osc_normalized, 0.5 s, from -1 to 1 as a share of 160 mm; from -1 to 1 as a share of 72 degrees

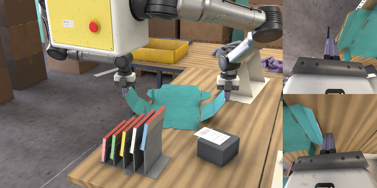R 493 -308 937, 0 0 -100, 37 -93 0, 0. L 315 134 936, -1 0 -100, 37 -93 0, 0. Base. Camera -806 -699 1535, 77 51 -40, 54 -84 -3

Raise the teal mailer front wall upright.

[-0.001, 0.056, 0.481, 0.001, 0.003, 0.242, 0.15, -0.212, -0.172, 0.440, -0.002, -0.003, -0.235, 0.15, 0.000, 0.000, 0.000]
